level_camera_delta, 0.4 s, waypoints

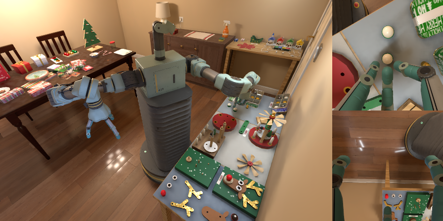R -320 565 549, 0 100 0, 91 0 42, 142, tips 0 -82 147, 71 41 147, -71 41 147. L 485 780 957, -8 98 16, 56 -9 83, 22, tips 0 21 147, 16 -18 157, 10 6 127. Base. Camera 849, -4 64 76, 100 6 0

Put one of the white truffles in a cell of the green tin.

R500500500500500500500 L500544502500500500499i500500500m500500500 B500500500
